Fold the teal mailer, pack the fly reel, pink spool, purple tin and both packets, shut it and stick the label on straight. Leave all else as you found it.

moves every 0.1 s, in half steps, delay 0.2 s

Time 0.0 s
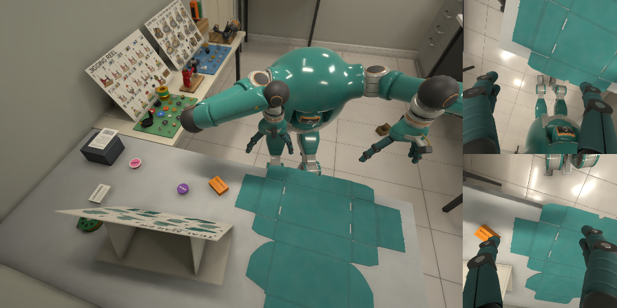C550 R530657384499600500600501501126t500425646i512574647m488574647e466633399 L615640359499600500400499499126t500575645i512426647m488426647e676616388

hold
R500496500 L500496500
R500486500e500488502 L500486500e498490500
R500474502e500474504 L500474502e498476504
R500464502498500500500e500464504 L500462502498500500500e498466506
R500454500e504460504 L500454502e494460504
R500448500e504454504 L500448500e494454506
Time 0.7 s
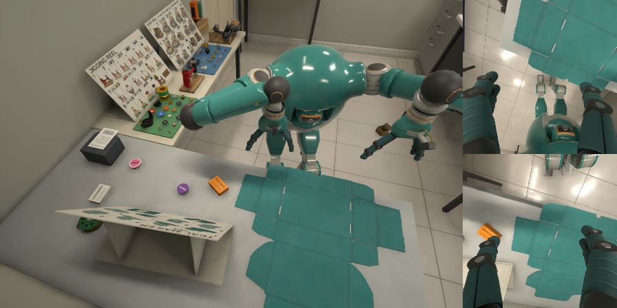C550 R530653384499600500600501501126t500425646i512574647m488574647e466630399 L615636360499600500400499499126t500575645i512426647m488426647e676613388

R500460500e500460506 L500458500e496458506
R500464500e500462506 L500462500e498462506
R500458500e500458506 L500458500e498458506
R500452500e501454508 L500454502498500500500e497454508
R500458500498500500500e501458508 L500458502e499458508
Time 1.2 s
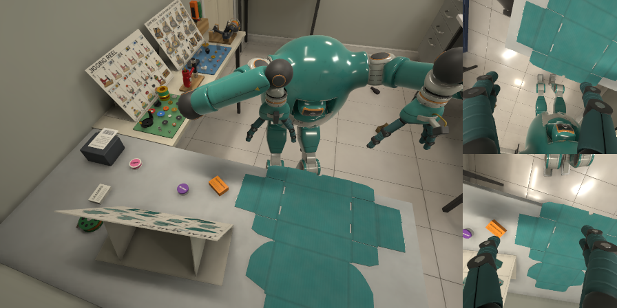C550 R530641384499600499600501501126t500425646i512574647m488574647e466619400 L615623360499600499400499499126t500575645i512426647m488426647e675602390

R500458502e501458508 L500458502e497456508
R500456502e501456510 L500454500e497454510
R500458500e501454512 L500456500e495456510
R500460500e501456514 L500460502e495458510
R500458502e501454516 L500458502e495454514
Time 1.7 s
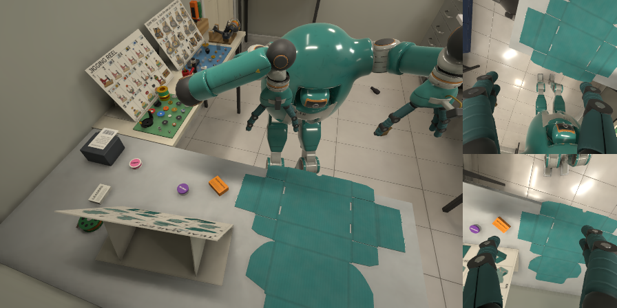C550 R530629385499600498600501501126t500425646i512574647m488574647e467607403 L615611360499600499400499499126t500575645i512426647m488426647e674590392

R500452502498500500500e501450518 L500452502498500500500e493448519
R500454500e502450520 L500456502e494448521
R500460500e504454522 L500460500e492452521
R500464500e504458524 L500466498e488454523
R500470498502500500500e506462526 L500472498502500500500e488456527
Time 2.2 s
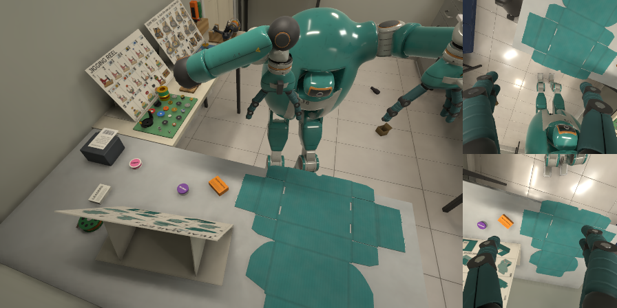C550 R530617385499600498600501501126t500425646i512574647m488574647e468593407 L615599361499600498400499499126t500575645i512426647m488426647e672577396

R500484496e506472524 L500486496e486466525
R500500496504500500500e505492514 L502502494504500500500e489488513
R500506496e504506502 L502510494
hold
hold
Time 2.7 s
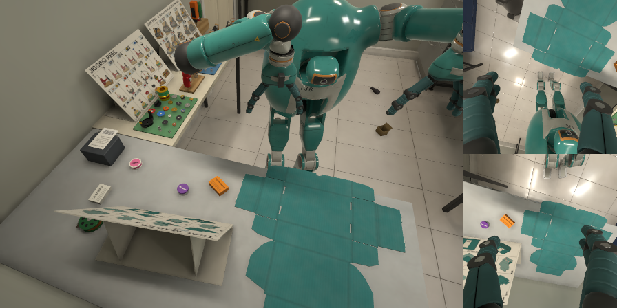C550 R530612385499600500600501501126t500425646i512574647m488574647e469585413 L615595360499600500400499499126t500575645i512426647m488426647e669567402

hold
R500496504
B500501498
B500506494
L500498500 B501512487
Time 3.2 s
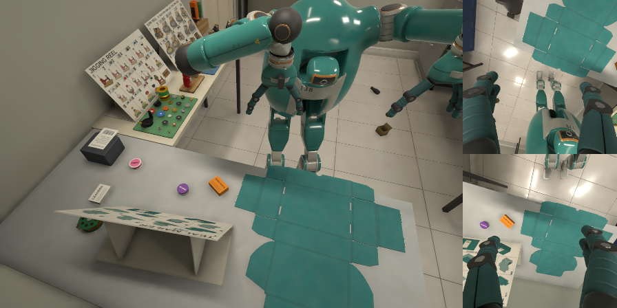C550 R530613384499600500600501501126t500425646i512574647m488574647e469586412 L615595360499600500400499499126t500575645i512426647m488426647e669568402

B502518481
B503523474
B503528469
B503531465
B504533463
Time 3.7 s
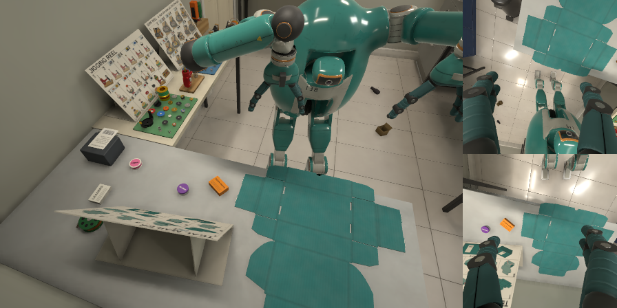C550 R532613387499600500600501494126t500425646i512574647m488574647e473586418 L615595357499600500400499506126t500575645i512426647m488426647e672568396

B504535461
B504536461
B504535461
B504533463
B504529467
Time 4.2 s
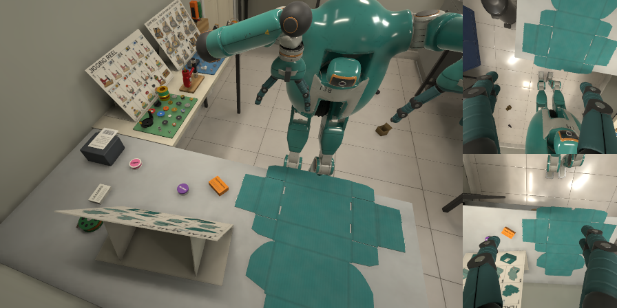C550 R538613392499600500598501480126t500425646i512574647m488574647e483586431 L615595350499600500402499520126t500575645i512426647m488426647e677568382

B503525472
B502521477
B501515483
B501509489
hold
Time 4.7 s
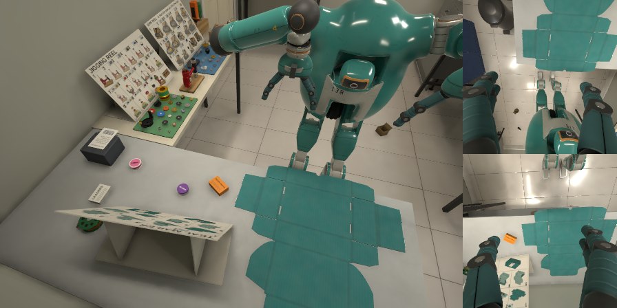C550 R543613396499600500595501469126t500425646i512574647m488574647e493586441 L615595345499600500405499531126t500575645i512426647m488426647e680568369

hold
hold
hold
hold
hold
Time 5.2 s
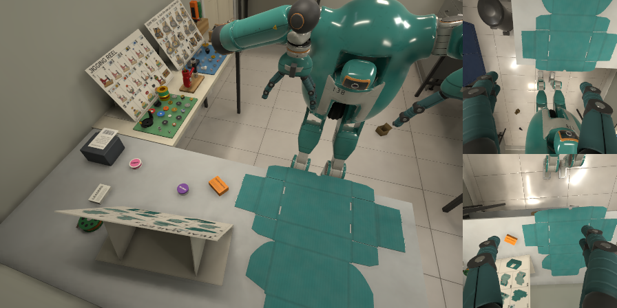C550 R543613396499600500595501468126t500425646i512574647m488574647e494586443 L614595345499600500405499532126t500575645i512426647m488426647e680568368

hold
hold
E504507
E514521
L500500500 E521531
E519529
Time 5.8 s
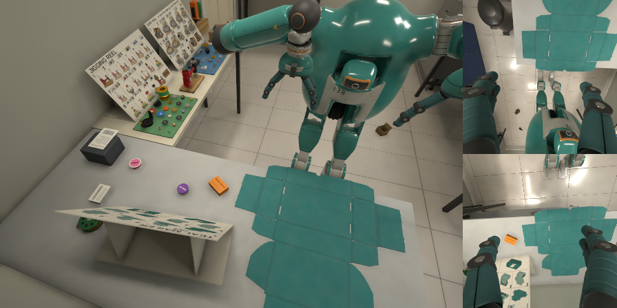C550 R543612396499600500595501468126t500425646i512574647m488574647e494586443 L615595345499600500405499532126t500575645i512426647m488426647e680568368

hold
hold
hold
hold
hold
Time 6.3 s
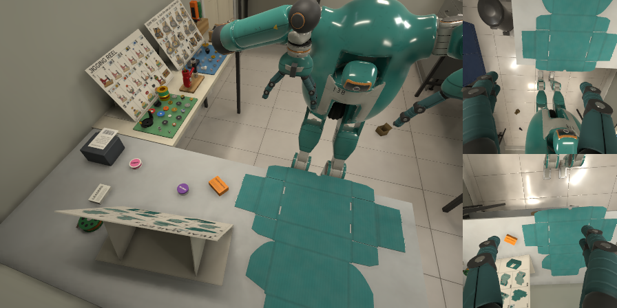C550 R543612396499600500595501468126t500425646i512574647m488574647e494586443 L615595345499600500405499532126t500575645i512426647m488426647e680568368

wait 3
L496504501503502501500
L489510504504504507500
L481516506508504510500e503508497
L476522510511506513500e503510497
L468526513514508516500e503514497
L462528517516510522500e503518497
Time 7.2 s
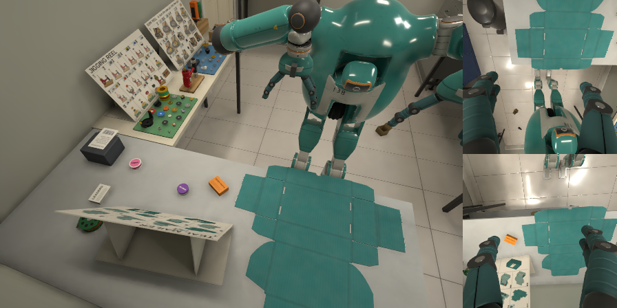C550 R543613396499600500595501468126t500425646i512574647m488574647e494586443 L612597346494600505406493534126t500575645i512426647m488426647e680569367

L455532522519510525500e504524494
L449532524522510528500e504528494
L445534525524506532500e506532492
L441528526525504538500e509534495
L441524526529502541500e511536494
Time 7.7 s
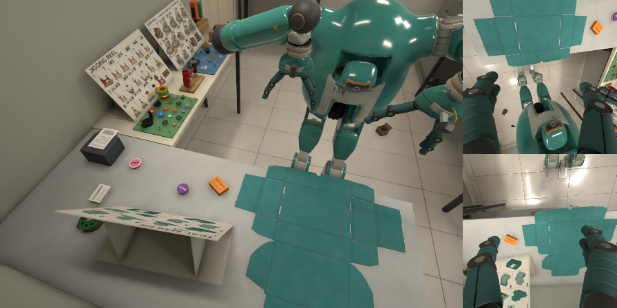C550 R543613396499600500595501468126t500425646i512574647m488574647e494586443 L599606352474594523414467539126t500575645i512426647m488426647e680575366

L437516521529498543500e509538495
L436516516532492544500e511544494
L435508507533486548500e513546496
L439506495533480548500e515548499
L443504481532472546500e515550501
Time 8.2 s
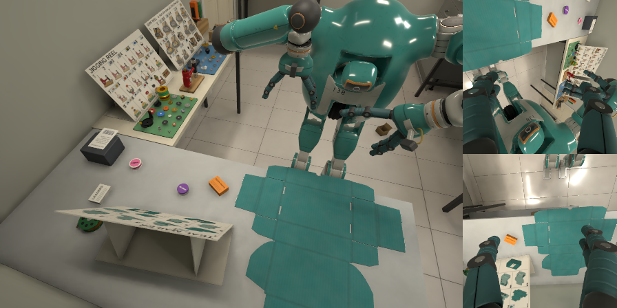C550 R543612396499600500595501468126t500425646i512574647m488574647e494586443 L581610358441568544434428522126t500575645i512426647m488426647e682585364

L448506465534464543500e515550501
L457516447534458539500e518556502
L469524428533450535500e518556504
L481540413533444529500e520554508
L496560400534438520500e520556510
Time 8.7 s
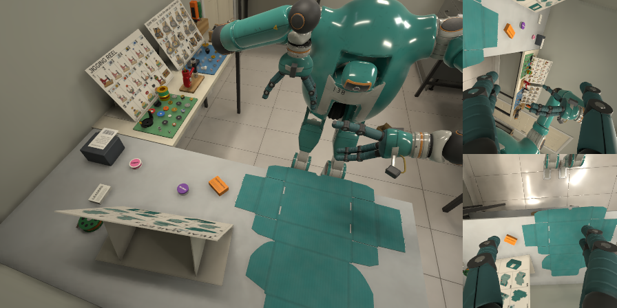C550 R543613396499600500595501468126t500425646i512574647m488574647e494586443 L567611349409525534467407481126t500575645i512426647m488426647e686598364

L514586392535434511500e521558512
L533612392534432501500e522556516
L550634399535432492500e523554518
L565650412537432485500
L567640429542434481500
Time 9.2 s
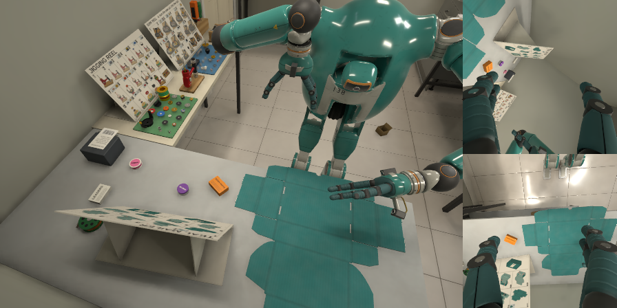C550 R543612396499600500595501468126t500425646i512574647m488574647e494586443 L570633320402511482501417444126t500575645i512426647m488426647e691612367

L548580442549438490500e497514505
L519514451554442503500e482494496
L502484463554444511500e469482489
L497472473553446514500
L501470483551448514500
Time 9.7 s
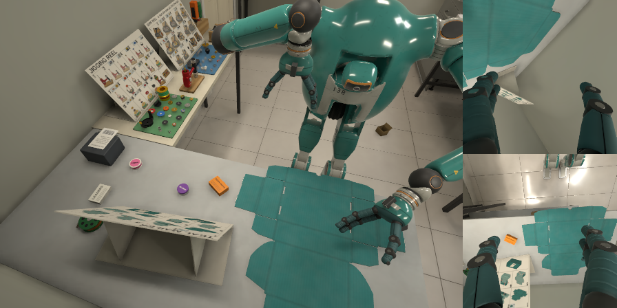C550 R543612396499600500595501468126t500425646i512574647m488574647e495586443 L582655302426536443535449422126t500575645i512426647m488426647e692620369

L506476494548452511500
L515482499547454507500
L530498496547458503500e480496496
L547522490549464500500e486516503
L557542493547470497500e492528507
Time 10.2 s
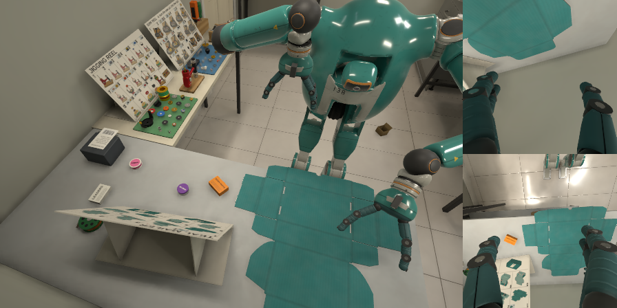C550 R543612396499600500595501468126t500425646i512574647m488574647e495586443 L585650299450558436573489433126t500575645i512426647m488426647e684614367

L556544502546476497500e494528508
L549544513546482499500e494528508
L542540519542488500500e496524508
L534536524539492502500e496522508
L527530525535494503500e496518508
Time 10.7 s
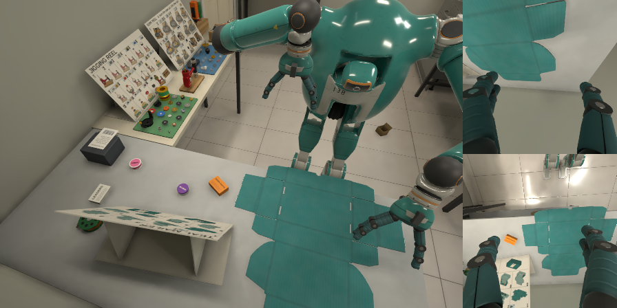C550 R543612396499600500595501468126t500425646i512574647m488574647e494586443 L599661301463583458587514452126t500575645i512426647m488426647e682620368

L523524524530496502500e496516506
L518518523526498502500e497514505
L513514519520500504500e499510503
L509508514514500504500e499506503
L505506509509500501500e499504503
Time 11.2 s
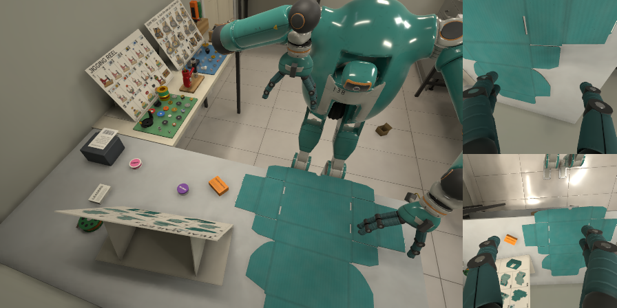C550 R543613396499600500595501468126t500425646i512574647m488574647e494586443 L605668308462591482588529461126t500575645i512426647m488426647e681625370

hold
L501502502
hold
hold
R494512489497500499500t500501500i500499500m500499500e496496508 L500504500t500498500i500502500m500502500
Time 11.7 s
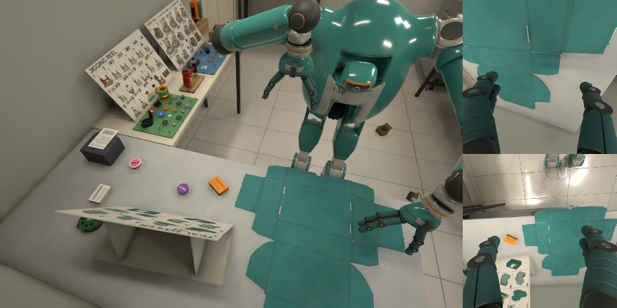C550 R543612396499600500595501468126t500425646i512574647m488574647e494586443 L606669310461591487587532463126t500575645i512426647m488426647e681626371

R489528474495500497500t500510500i500490500m500490500e492492515 L498506501t500490500i500510500m500510500
R481544458492498494500t500512500i500488500m500488500e490488520 L494510502t500495502i500503501m500503501
R475556445489498493500t500511500i500489500m500489500e491490522 L492512503t500488503i500509502m500509502
R473564439489498491500t500508499i500490499m500490499e494508513 L491520503t500498499i500504499m500504499
R472562438487498492500t500506500i500489500m500489500e495526504 L491520503t500500498i500502499m500502499
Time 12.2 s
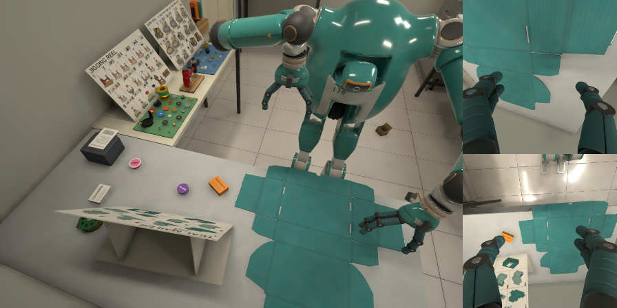C550 R540620389502600496595497469111t500435646i512563647m488563647e493585445 L605670310461591487587532463120t500569647i512432647m488432647e681627371

R472568438489498491500t500506500i500489500m500489500e497538497 L491526505t500502498i500501499m500501499
R472566438487498492500t500506500i500488500m500488500e500542494 L491522503t500499500
R473562439487498494500t500507500i500489500m500489500e504548492 L490518501t500489502i500509501m500509501
R473566439487498494500t500508500i500489500m500489500 L493524504t500498500i500501500m500501500
R473566439487498492500t500508500i500495500m500495500 L495524504t500494501i500504501m500504501
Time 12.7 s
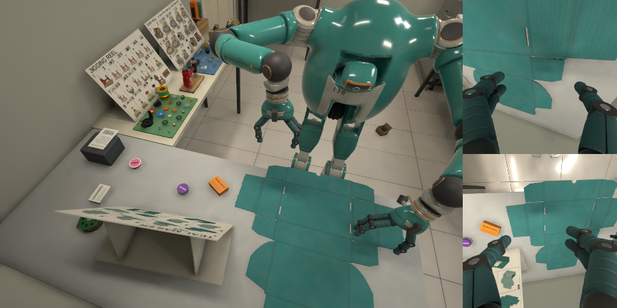C550 R533637373510599486595486472086t500445646i512548647m488548647e492591446 L603676311461591487587532463112t500565646i512436647m488436647e679629372

R473564439487498492500t500509500i500495500m500495500 L496522501t500504498i500497499m500497499
R473564439487500494500t500509500 L496518501t500503499
R473566439487500494500t500499500 L496518501i500497499m500497499
R473566439487498492500t500508499i500491499m500491499 L498518501
R475566439489498491500t500500499i500499500m500499500 L500516500
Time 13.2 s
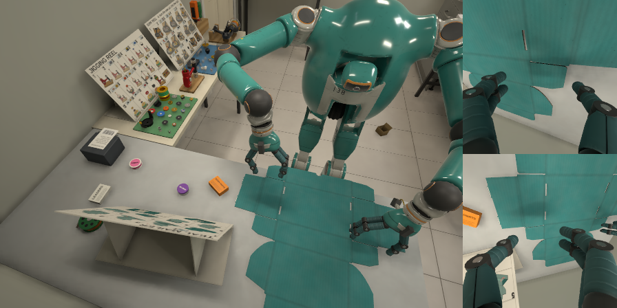C550 R526654356517596476594477475065t500457646i512539647m488539647e495603442 L601682311461591487587532463108t500563646i512438647m488438647e677631373

R476568441489498493500t500510499i500494499m500494499 L500512500
R478568446490498495500t500501500i500504500m500504500 L500512500
R483570457492500496500i500503500m500503500 L500512500
R490568470 L500510500
R494562481t500499500 L500508500
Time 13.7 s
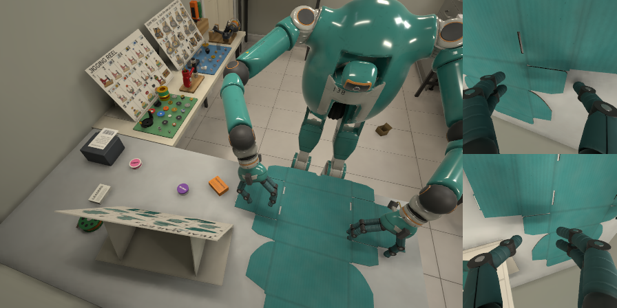C550 R520673341524592468593469480056t500462645i512535646m488535646e502614435 L601686311461591487587532463110t500564646i512437647m488437647e676633374

R497554491 L500510500
R499544496498500501500 L500512500
R499534498 L500514500
R499524498
R501514496 Lt500501500
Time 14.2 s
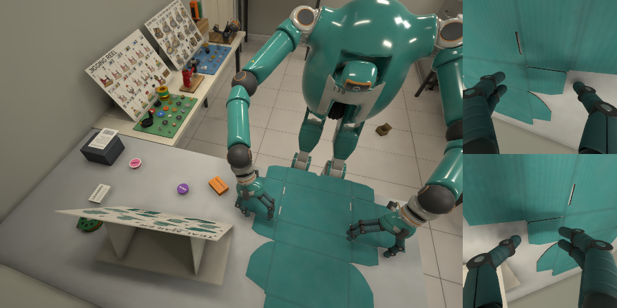C550 R519687338525591467593468480060t500461645i512537646m488537646e509622430 L601686311462591486588531463109t500563646i512437647m488437647e676633374

L501514502503500503500
hold
Rt500499501 Lt500502500
Rt500498501
R504504499 L501512502
R511502502 L497506510
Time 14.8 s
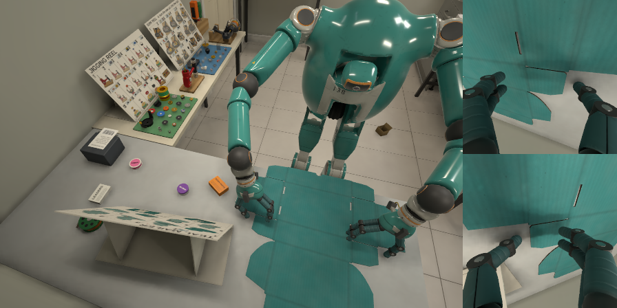C550 R518689337524591467593469480058t500462645i512538646m488538646e510623430 L601686311462592485588530463110t500564645i512437647m488437647e676633374

R518500509 L492500520
R523500513e484496516 L490498527
R524500515 L492498526t500499500
R523500518t500499501 L501498523
R522500522 L513500521t500499500
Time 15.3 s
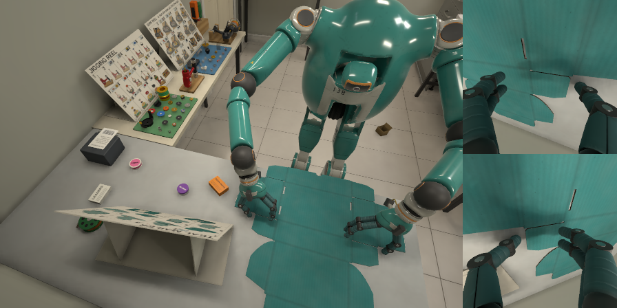C550 R521689339524591467593469480060t500461645i512538646m488538646e508623432 L600686315462592486588531463112t500566645i512437647m488437647e677634374

R530500532 L529500528t500499500
R544502542 L541500541
R550502548500502500500 L550500547500502500500
R551502550t500500499 L550502547
R545502546t500501499 L544502542
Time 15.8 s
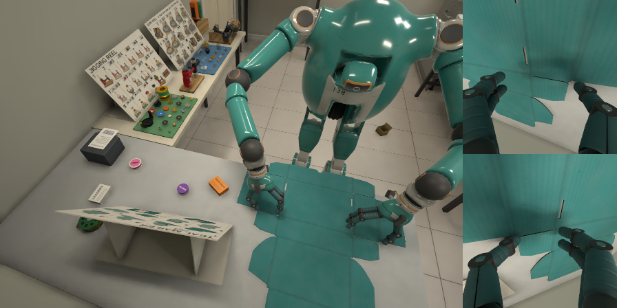C550 R529689346524591466593468480061t500460646i512538646m488538646e503623439 L605686322461591487587532463110t500564645i512437647m488437647e687638377

R541502539 L540502537
R531502530 L529502528
R519502519t500501500 L517502518
R509502508 L507500508
L503500501
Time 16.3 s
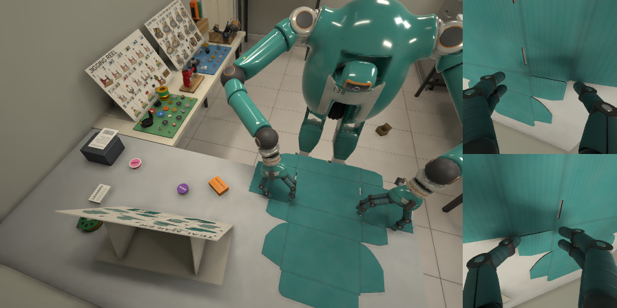C550 R541689357524591466593468479060t500460645i512538646m488538646e499624446 L616686333461591486587532462110t500564645i512437647m488437647e701641383

hold
hold
R490496495t500501500 L499474504500502500500
R478488486499502498500 L497450516497502499500
R464482474495502491500 L486462553490502495500
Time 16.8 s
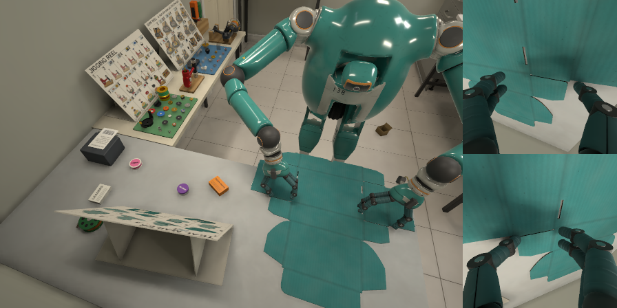C550 R542689358524591466592468479060t500461646i512538646m488538646e499625446 L617685334461591487587532462110t500564645i512437647m488437647e702641383

R458482464490502482500 L476492597485504492500
R463486460485502474500 L469508620482506491500
R474490460480504467500 L467510621480504490500
R481496462478506465500 L469514620482504489500
R483498463478506465500 L469516620482504491500
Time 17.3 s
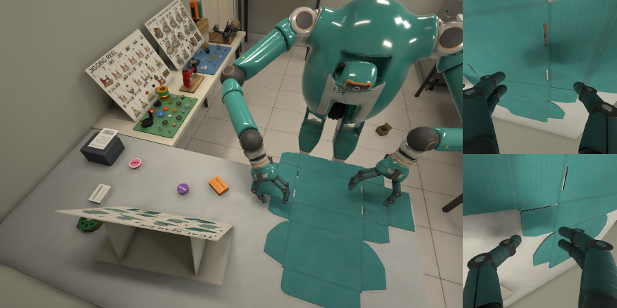C550 R533684349537583458586453481059t500461646i512538646m488538646e499625447 L612680354466591477587522456110t500564645i512437647m488437647e704642385

R484498465475504464500 L471520613482506491500
R484498465478504465500 L473526602485504492500
R485500467479504469500 L481540570490502495500
R488500472482504472500 L491550537495502497500
R494502481487504481500 L496544514
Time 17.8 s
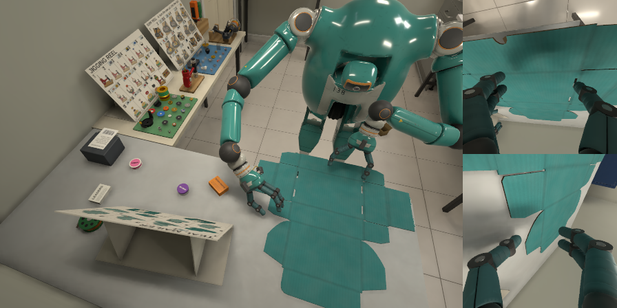C550 R529683339558557442565424490059t500461646i512538646m488538646e505636447 L605685384472588463587507451110t500564645i512437647m488437647e694653390

R499498485492502488500 L499530504
R509500489 L501516502
R523502488
R541502484
R552504480e510504492 L502502499500500500500
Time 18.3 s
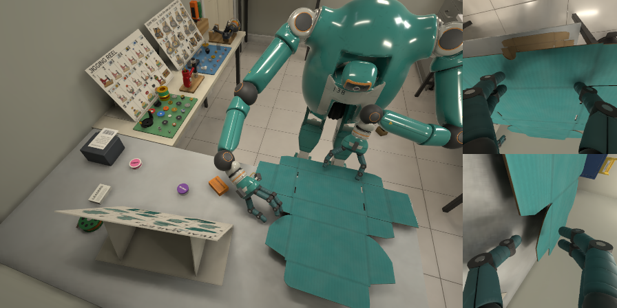C550 R529683334564544437554416496059t500461646i512538646m488538646e511640442 L604693387472588461586505450111t500565645i512437647m488437647e693657394

R556504477 Lt500499501
R556502477 L499500498
R545500483 L499492496
R532500487 L498484494t500499500
R515502493 L492474484494496502500
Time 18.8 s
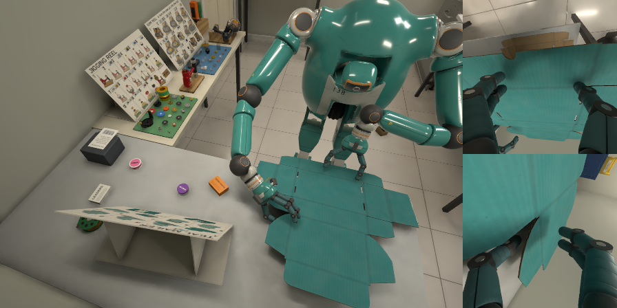C550 R543683329564544437554416496059t500461646i512538646m488538646e515642439 L605693386473588461586505450110t500564646i512437647m488437647e693657394

R506500498t500499500 L486468471487490504500
L476480455478482510500t500501500
L469498445470476512500
L467508439466472512500
L469510441468474511500
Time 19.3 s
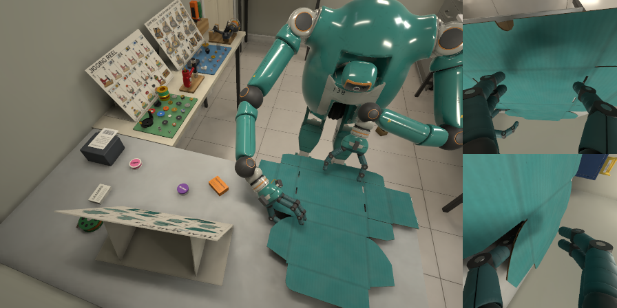C550 R546683328563544437554416496060t500460646i512538646m488538646e517642438 L601688378473581448591503458110t500564646i512437647m488437647e689656393

Rt500501500 L474514448475482508500
L481518456485490505500
L489518468
L495520479i500502501
hold
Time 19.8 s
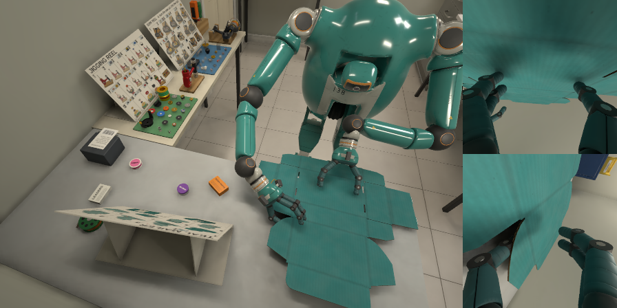C550 R546683328563544437554416496060t500460646i512538646m488538646e517642438 L594690364477566428596504473112t500564646i512434646m488437647e681659394

R499500498 L502514493i500505502
Rt500502500 Li500506502
Lt500499500i500507502
R501498497
R513498496t500503499 Li500508503
R528496495500498500500 Li500509503
